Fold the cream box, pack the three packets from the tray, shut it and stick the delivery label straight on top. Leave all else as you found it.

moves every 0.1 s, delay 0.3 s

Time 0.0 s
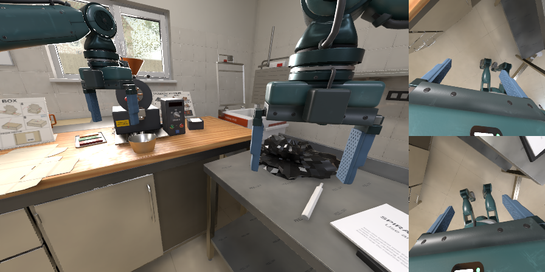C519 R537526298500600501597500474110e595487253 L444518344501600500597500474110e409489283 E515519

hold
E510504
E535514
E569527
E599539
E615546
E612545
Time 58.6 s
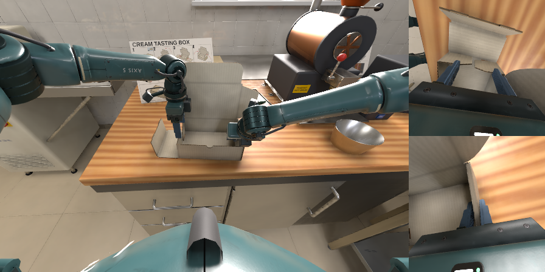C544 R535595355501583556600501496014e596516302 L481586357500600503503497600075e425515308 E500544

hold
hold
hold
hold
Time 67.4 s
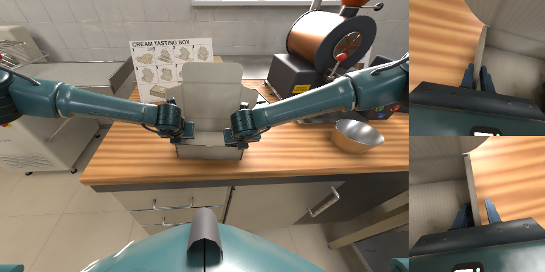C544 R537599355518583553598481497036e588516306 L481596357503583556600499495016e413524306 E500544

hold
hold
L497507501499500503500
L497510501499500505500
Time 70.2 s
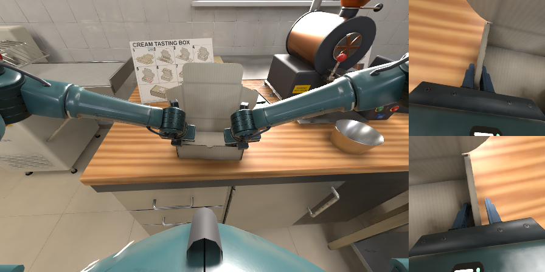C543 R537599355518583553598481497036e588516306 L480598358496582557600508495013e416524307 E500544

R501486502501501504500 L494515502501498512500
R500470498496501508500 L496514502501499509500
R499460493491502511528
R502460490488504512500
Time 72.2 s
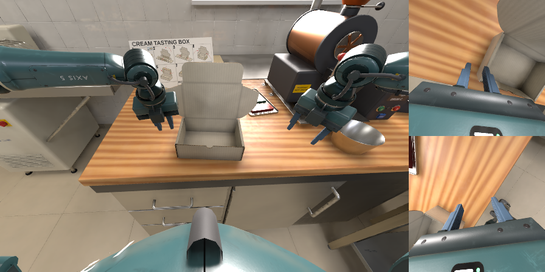C544 R577573335503598520568513427065e626513270 L471575346503596529599492515027e403514297 E500544

R532499486497519502500 L478490492492484494500
R532499486497519502500 L479490495492483494497
R532499487496518502500 L480490496492483495500
R532499487496518502500 L482490498492483495497
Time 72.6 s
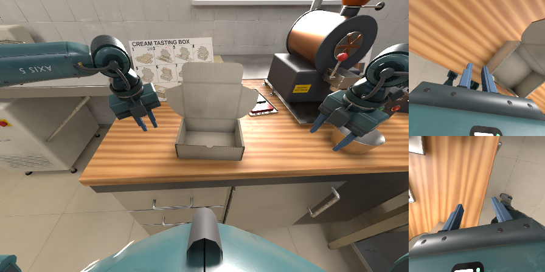C544 R592572328504599513541510410065e631518260 L459570341508598518589485542021e394515289 E500544

R532499487497519501500 L483490500492483495500e494497492
R532499487497519501500 L483491500492483496497
R532499487496518502500 L483491500492484496500
R532499487496518502500 L483491501492484495497
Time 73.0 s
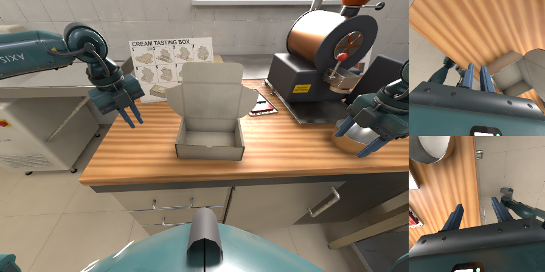C544 R604572323503600508518507402065e635524252 L452566339512599510576484563015e389515284 E500544

R529499487497517502500 L485491501492484495500
R518500492498511501500 L491495501495490498497
L496498501
L499500500500500500497
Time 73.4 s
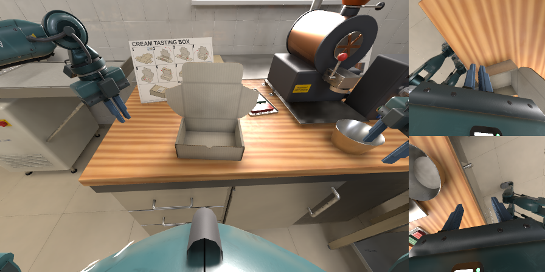C544 R620571317500600501487501401065e636529245 L444561339519598501555489583009e386515281 E500544

R500500500
hold
L501501500 B500498503
B499494509
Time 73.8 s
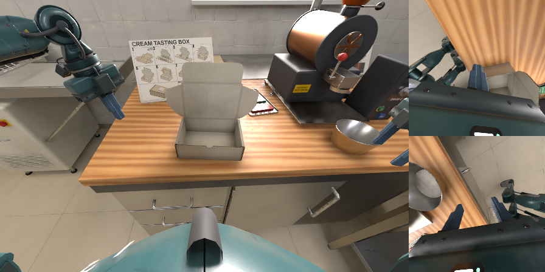C544 R623571315500600500481500402065e637530243 L442560339520598499550491586000e386515281 E500544

B499490516
B499486522
B498483529
B498479535
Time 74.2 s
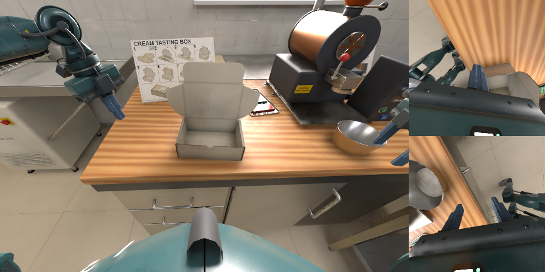C544 R623571315500600500481500402065e636530242 L442560339520598499550490586000e386515282 E500544

B498476540
B498473544
B497470549
B497467553
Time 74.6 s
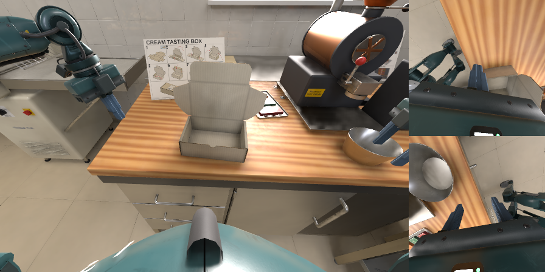C544 R623571315500600500481500402065e636530241 L442560340520598499550490586000e385515283 E500544

B497465557
B498464560
B498463562
B498462564
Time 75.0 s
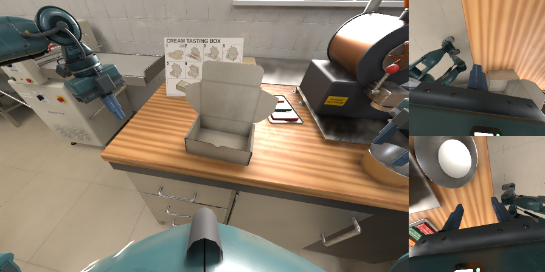C544 R623571315500600500481500402065e635530241 L442560340520598499550490586000e385515284 E500544

B497461565
B497461564
B497461563
B498462563
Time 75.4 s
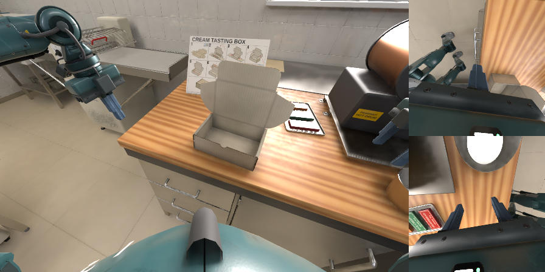C544 R623571315500600500481500402065e635530240 L442560339520598499550490586000e385515284 E500544

B498463561
B498464559
B497466555
B497469551
